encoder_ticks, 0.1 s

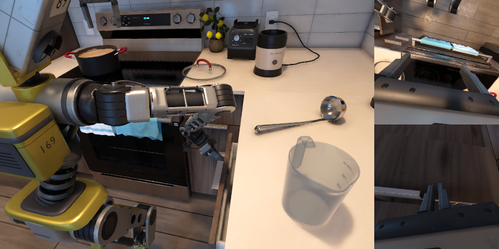R joints 74 57 -125 99 -135 80 -45, 346 -449 682, 0 -65 -76, 94 26 -22, 10. L joints 150 -3 -125 56 -23 103 -134, 403 -3 1235, 0 0 -100, 0 100 0, 110. Torso joints 357. Camera -374 -545 1382, 78 26 -57, 26 -96 -8
2885,2696,627,3174,510,2963,1539,10,3758,2017,626,2687,1786,3215,529,110,357

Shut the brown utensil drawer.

2877,2718,612,3127,477,2939,1516,10,3758,2017,626,2689,1785,3213,529,110,358
